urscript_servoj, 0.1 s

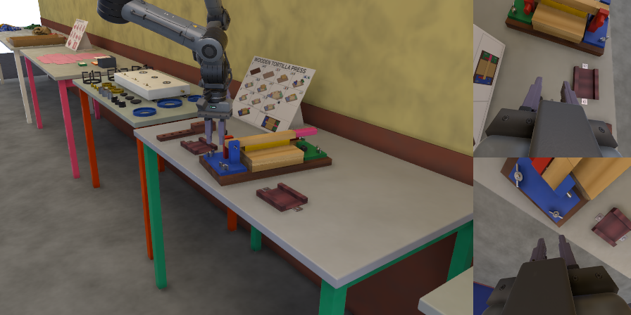R joints 61 26 -86 60 -69 -18 2, 535 -220 967, -1 -1 -100, 88 47 -1, 28. L joints -20 40 -58 119 35 -40 16, 271 120 969, 61 -22 -76, -34 -94 0, 40. Torso joints 667. Base. Camera 1353 -1118 1407, -59 72 -38, 77 63 0
servoj([1.0655, 0.4606, -1.4961, 1.0480, -1.2087, -0.3085, 0.0266]) # right
rq_move(180) # right
servoj([-0.3412, 0.6980, -1.0045, 2.0781, 0.6038, -0.6912, 0.2726]) # left
rq_move(146) # left
set_torso([0.667])
set_base([0.000, 0.000, 0.0000])

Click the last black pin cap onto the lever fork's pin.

servoj([1.0661, 0.4615, -1.4964, 1.0485, -1.2091, -0.3092, 0.0265]) # right
servoj([-0.3997, 0.7366, -1.0070, 2.0141, 0.6281, -0.5602, 0.3301]) # left
set_base([0.000, 0.000, -0.0003])
